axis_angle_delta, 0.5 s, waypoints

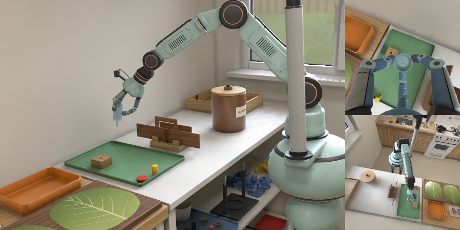R 645 296 229, 56 27 -79, 0 -95 -32, 35, tips 0 -25 146, 24 15 146, -20 12 145. Base. Camera -484 1446 666, 57 -77 -29, -81 -59 -5

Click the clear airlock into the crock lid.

position: -3.0 -9.0 7.9; rotation: -0.02 0.07 -1.00 6.7; gripper: 2.1; thumb: 0.0 1.0 -0.4; index: -1.1 -1.0 -0.5; middle: 0.7 -0.5 -0.3
base: 0.0 0.0 0.0
